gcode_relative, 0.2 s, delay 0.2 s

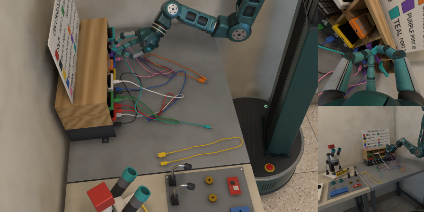R 587 130 164, 92 21 -34, 36 -80 47, 14, tips 0 -9 153, 23 13 155, -9 5 153. Base. Camera 245 1081 1058, 13 -61 -78, -99 -14 -6

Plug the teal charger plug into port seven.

G91 G1 X5.6 Y1.3 Z3.2 A-0.1 B0.2 C0.0 S0.1
